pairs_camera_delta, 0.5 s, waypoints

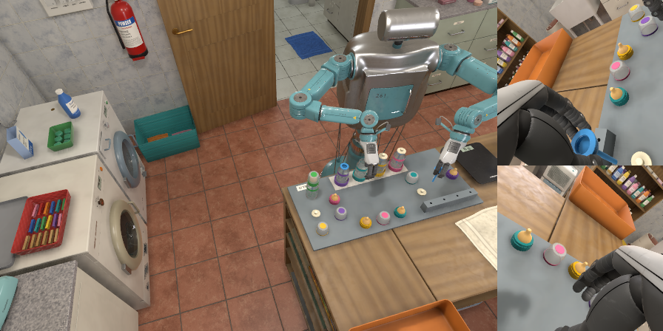R 502 20 1303, 10 63 77, -5 78 -63, 47, tips 16 16 125, 21 79 126, 4 78 126. L 754 16 1231, 10 64 77, 51 -69 51, 28, tips 15 -24 124, 21 -66 126, 4 -67 125. Base. Camera 2063, -9 -64 -76

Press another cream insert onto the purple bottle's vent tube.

R: position x=-104 y=+75 z=-2 rotation rx=+3.1 ry=+22.5 rz=+27.5 grip=+1 thumb thumb_x=+0 thumb_y=+0 thumb_z=+0 index index_x=+0 index_y=+0 index_z=+0 middle middle_x=+0 middle_y=+0 middle_z=+0 | L: position x=-164 y=-68 z=+30 rotation rx=+0.1 ry=+0.0 rz=+0.1 grip=-15 thumb thumb_x=+0 thumb_y=-2 thumb_z=+0 index index_x=+0 index_y=+2 index_z=-1 middle middle_x=+0 middle_y=+0 middle_z=+0
